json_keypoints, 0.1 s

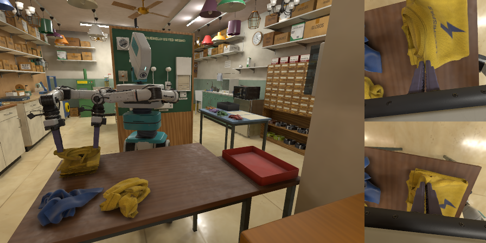R 563 -281 934, 5 12 -99, -90 -43 -10, 5. L 491 -128 934, 16 -8 -98, -90 -42 -11, 5. Base. Camera 1383 436 1306, -97 -9 -24, -9 100 0
{"right": {"points": [556.7, -296.0, 1052.9, 574.1, -275.9, 935.2, 551.8, -286.5, 932.8]}, "left": {"points": [472.0, -117.8, 1052.6, 479.7, -133.0, 933.1, 502.2, -122.5, 935.8]}, "base": [0.0, 0.0, 0.000]}

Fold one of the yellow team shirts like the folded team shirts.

{"right": {"points": [549.4, -300.1, 1065.8, 567.5, -279.7, 948.5, 549.6, -288.1, 946.0]}, "left": {"points": [464.6, -121.2, 1064.8, 476.9, -133.7, 945.6, 494.9, -125.3, 948.3]}, "base": [0.0, -0.1, 0.000]}
